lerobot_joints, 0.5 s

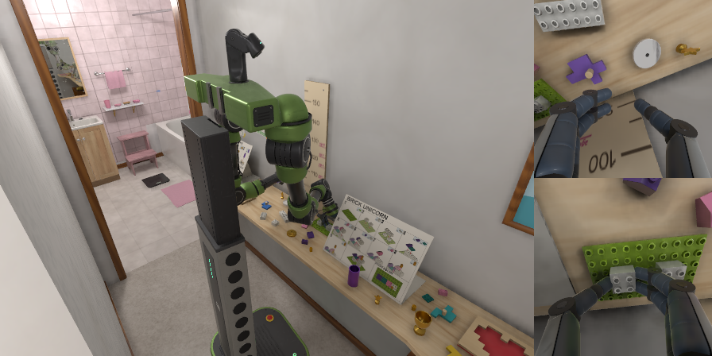R joints -38 18 66 145 100 121, 494 21 886, 9 5 -100, -13 99 4, 25, tips 0 -21 143, 12 21 145, -12 21 146. L joints -1 -11 112 -41 -74 -104, 467 293 972, 25 4 -97, 34 93 13, 31, tips 0 24 145, 12 -24 147, -12 -24 147. Torso joints 784. Base. Camera -403 -953 1893, 42 77 -47, 86 -50 -5
{"right_j1.pos": -37.9, "right_j2.pos": 18.3, "right_j3.pos": 65.9, "right_j4.pos": 145.0, "right_j5.pos": 99.9, "right_j6.pos": 121.2, "right_grip.pos": 20, "right_thumb_x.pos": 0.0, "right_thumb_y.pos": -20.9, "right_thumb_z.pos": 143.5, "right_index_x.pos": 11.5, "right_index_y.pos": 21.1, "right_index_z.pos": 145.4, "right_middle_x.pos": -11.5, "right_middle_y.pos": 21.3, "right_middle_z.pos": 146.3, "left_j1.pos": -0.8, "left_j2.pos": -11.1, "left_j3.pos": 112.0, "left_j4.pos": -41.4, "left_j5.pos": -74.2, "left_j6.pos": -103.7, "left_grip.pos": 24, "left_thumb_x.pos": 0.0, "left_thumb_y.pos": 24.1, "left_thumb_z.pos": 145.5, "left_index_x.pos": 11.5, "left_index_y.pos": -23.6, "left_index_z.pos": 146.9, "left_middle_x.pos": -11.5, "left_middle_y.pos": -23.5, "left_middle_z.pos": 146.9, "t1.pos": 784.4, "forward.pos": 0.0, "left.pos": 0.0, "turn_left.pos": 0.0}

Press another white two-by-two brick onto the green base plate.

{"right_j1.pos": -38.0, "right_j2.pos": 17.9, "right_j3.pos": 66.9, "right_j4.pos": 144.9, "right_j5.pos": 100.4, "right_j6.pos": 121.0, "right_grip.pos": 23, "right_thumb_x.pos": 0.0, "right_thumb_y.pos": -23.4, "right_thumb_z.pos": 143.5, "right_index_x.pos": 11.5, "right_index_y.pos": 23.2, "right_index_z.pos": 145.5, "right_middle_x.pos": -11.5, "right_middle_y.pos": 23.6, "right_middle_z.pos": 146.3, "left_j1.pos": -0.8, "left_j2.pos": -11.2, "left_j3.pos": 112.3, "left_j4.pos": -41.4, "left_j5.pos": -74.4, "left_j6.pos": -103.8, "left_grip.pos": 25, "left_thumb_x.pos": 0.0, "left_thumb_y.pos": 24.4, "left_thumb_z.pos": 145.5, "left_index_x.pos": 11.5, "left_index_y.pos": -24.3, "left_index_z.pos": 146.9, "left_middle_x.pos": -11.5, "left_middle_y.pos": -24.2, "left_middle_z.pos": 146.9, "t1.pos": 783.5, "forward.pos": 0.0, "left.pos": -0.1, "turn_left.pos": 0.0}
